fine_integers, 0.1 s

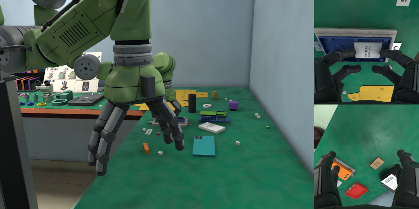R 449 -429 202, 0 0 -100, 84 54 0, 126, tips 18 -74 147, 18 74 147, -18 74 147, -18 -74 147. L 504 280 21, 1 16 -99, -99 16 2, 44, tips 18 32 132, 18 -28 130, -18 -19 128, -18 19 128. Base. Camera 495 -839 398, -2 96 -27, 100 2 -3
44947,-42926,20202,-15017,-27579,4,12610,1842,-7384,14667,1842,7368,14672,-1843,7368,14672,-1842,-7367,14673,50446,27994,2110,-19537,23070,1758,4439,1842,3204,13176,1842,-2835,13019,-1842,-1865,12785,-1842,1886,12781,0,0,0

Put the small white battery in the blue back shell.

44975,-42929,20180,-15010,-27568,24,12610,1842,-7381,14669,1842,7362,14675,-1842,7362,14675,-1842,-7362,14675,50453,27993,2137,-19537,23066,1753,2985,1842,3004,13077,1842,-2485,12919,-1842,-1848,12784,-1842,1953,12758,27,16,0
